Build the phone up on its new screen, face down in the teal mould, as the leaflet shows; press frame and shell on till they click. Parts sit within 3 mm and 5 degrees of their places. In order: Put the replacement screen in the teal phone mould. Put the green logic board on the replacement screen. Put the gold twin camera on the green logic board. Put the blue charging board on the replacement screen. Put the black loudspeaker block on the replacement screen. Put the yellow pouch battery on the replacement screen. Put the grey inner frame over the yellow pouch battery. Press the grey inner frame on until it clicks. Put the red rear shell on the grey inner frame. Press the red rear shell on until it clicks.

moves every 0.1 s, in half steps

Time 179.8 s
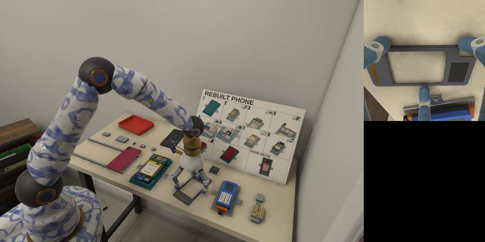C530 R511658410502600501594498535097t500444647i549528647m451528647e446548394

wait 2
Rt500502500i499499500m501499500
R502498498t500507500i494497500m506496500
Ri495497500
Rt500503500i495497500
Rt500506499i491495499m509495499
Rt500507499i489494499m511494499
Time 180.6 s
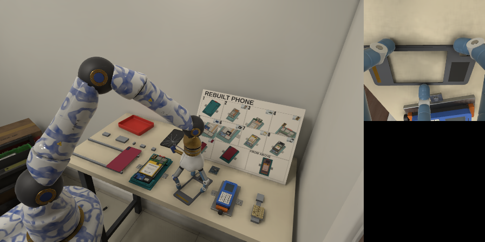C530 R512658410502600501594498535085t500450647i544524647m455525646e446548394

Rt500508499i489495499m512494499
hold
R500502500
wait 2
R498490500
R495474503
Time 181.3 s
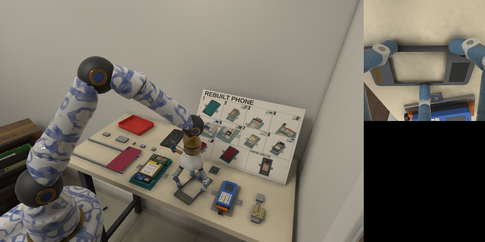C530 R511656410502600501594498535080t500453646i540519646m455527647e446547394

R478452511500496500500
R457438521500492500500
R431440532500488500500
R412454542500486502500
R400472548500484502500
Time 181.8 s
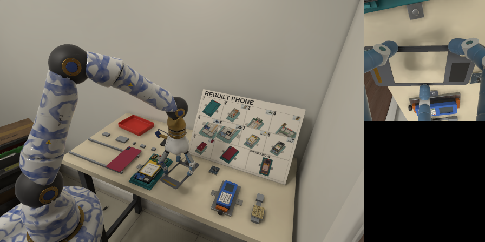C530 R496643417502600501590497543079t500454646i540519646m455527647e432539388

R398486549500482502500
R399500547499482504500
R401510546499484504500
R416520539500488502500
R436526529500490502500
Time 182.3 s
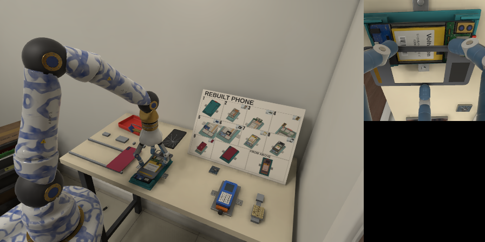C530 R471645428501600501583498555079t500454646i540519646m455527647e421535384

R463526518
R482522510
R493514504
hold
hold
hold
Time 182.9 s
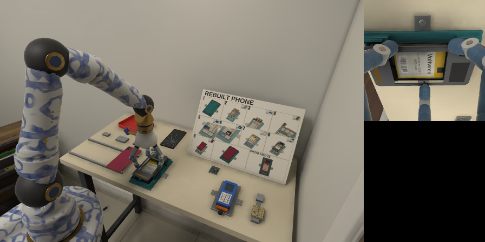C530 R467649430500600501582499557079t500454646i540519646m455527647e421535387

R504502499500498498500
R506508501499498496500
R504510501
R500510500
R500508498
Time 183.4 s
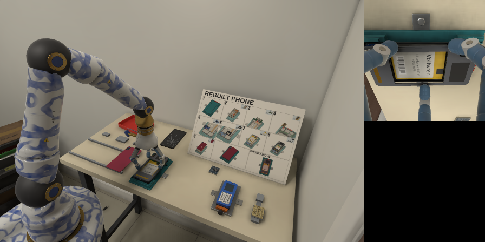C530 R468651430502600501582498557079t500454646i540519646m455527647e421536388

R500506500
R500504500
Rt500509499i490497498m511493498
Rt500506500i494499499m503497500
R504502499t500503500i496500500m499500501
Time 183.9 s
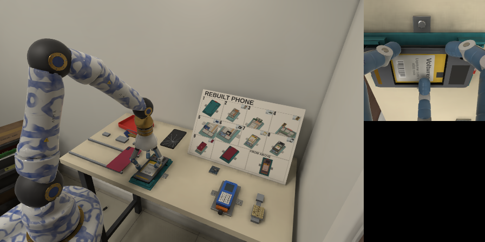C530 R468652431501600501582498557063t500458646i536518646m469518645e421536388

Rt500501500i499502500m496502501
R504500499t500499500i500503501m496503501
Rt500496501i505504501m494504501
Ri505505501
Ri503502500
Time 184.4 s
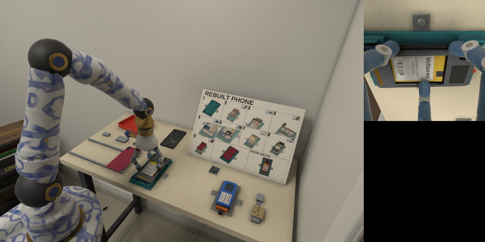C530 R468652430502600501582498557073t500455647i538522647m462522647e422536388

hold
Ri501500500m499500500
Rt500494500i506503500m494503500
Rt500489500i510506500m490506500
hold
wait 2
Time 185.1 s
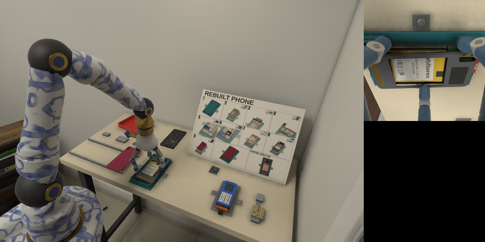C530 R468652430502600501582498557095t500444647i548528647m452528647e422536388

hold
R500496500m499500500
R500490500
R500484500
R500480500
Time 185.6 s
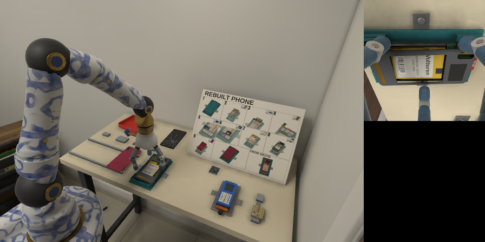C530 R468650430502600501582498557096t500444647i549528647m451528647e421536387

R500484500
hold
hold
hold
R504500497500500502500
R507502496501498506500
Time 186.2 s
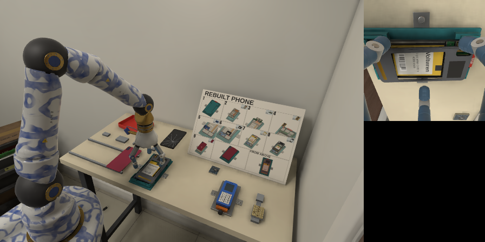C530 R468648430501600501582498557096t500444647i549528647m451528647e421535386

R511504496504498509500
R511504496504498509500
R511504496504496509500
R507506496
R504508499
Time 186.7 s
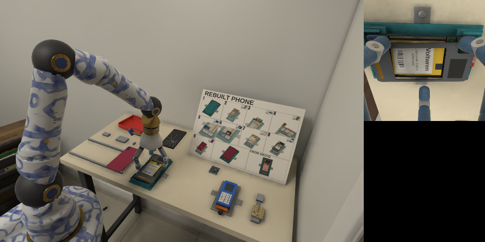C530 R471649429494600504580503559096t500444647i549528647m451528647e425537388

R500510500
R498512500
hold
R500504500
hold
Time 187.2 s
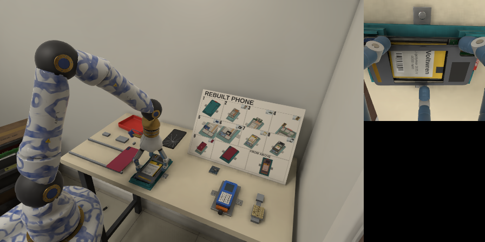C530 R471652429494600504580503560096t500444647i549528647m451528647e425537389

R500500500
Rt500501500i499499500
R500498500500500502500t500506500i494497500m505497500
R502500498i495497500
R502500498t500503500i496497500
